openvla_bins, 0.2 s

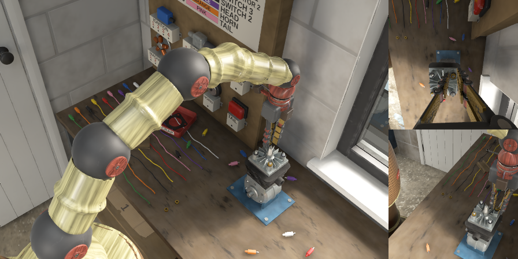R 246 31 1408, -2 68 74, 73 -50 48, 20. Base. Camera 1306, 2 -68 -73

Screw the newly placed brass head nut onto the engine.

128 128 128 131 68 61 39 128 128 128
